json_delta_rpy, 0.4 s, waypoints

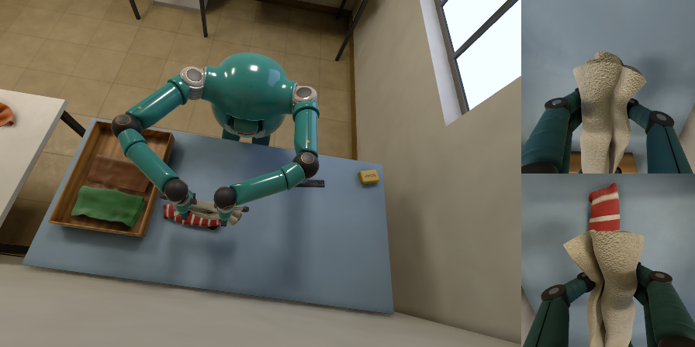R 553 -165 142, -1 0 -100, -100 -1 1, 13, tips 0 -16 144, 12 14 145, -12 13 145. L 558 -11 143, 1 -1 -100, 100 -1 1, 15, tips 0 16 144, 12 -16 146, -12 -16 146. Base. Camera 761 56 1117, -38 4 -92, -13 99 10

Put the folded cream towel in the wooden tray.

{"right": {"position": {"x": -0.1, "y": -0.7, "z": 0.0}, "grip": 0.00, "thumb": {"thumb_x": 0.0, "thumb_y": 8.3, "thumb_z": -3.1}, "index": {"index_x": 0.0, "index_y": -6.4, "index_z": -1.9}, "middle": {"middle_x": 0.0, "middle_y": -4.7, "middle_z": -1.6}}, "left": {"position": {"x": -0.2, "y": 0.0, "z": 0.2}, "rotation": {"roll": 0.4, "pitch": -0.1, "yaw": 0.0}, "grip": 0.00, "thumb": {"thumb_x": 0.0, "thumb_y": -9.6, "thumb_z": -3.2}, "index": {"index_x": 0.0, "index_y": 8.4, "index_z": -2.5}, "middle": {"middle_x": 0.0, "middle_y": 9.7, "middle_z": -3.1}}, "base": {"forward": 0.0, "left": -30.3, "turn_left": 0.0}}
